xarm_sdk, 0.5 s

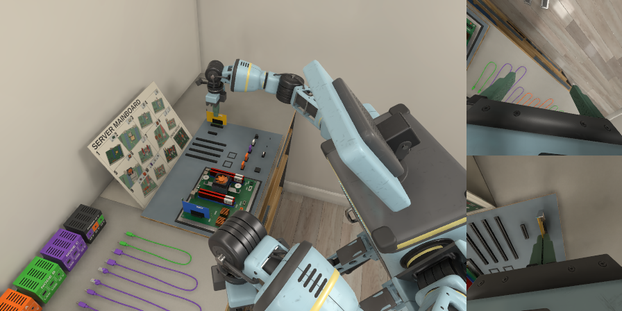R 440 -702 86, 0 0 -100, -49 -87 0, 0. L 526 199 299, 0 0 -100, 0 100 0, 110. Base. Camera 585 462 947, -14 -71 -69, -98 18 0
right.set_servo_cartesian([439.7, -702.4, 86.0, -180.0, 0.0, -29.6])
right.set_gripper_position(4)
left.set_servo_cartesian([525.7, 199.2, 299.4, 180.0, 0.0, -180.0])
left.set_gripper_position(850)
base.move(0.0, 0.0, 0.0)

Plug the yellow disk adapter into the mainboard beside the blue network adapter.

right.set_servo_cartesian([454.9, -645.1, 150.7, -179.9, 0.0, -29.6])
right.set_gripper_position(0)
left.set_servo_cartesian([525.5, 199.5, 299.7, 180.0, 0.0, -180.0])
base.move(-0.1, -0.1, 0.0)
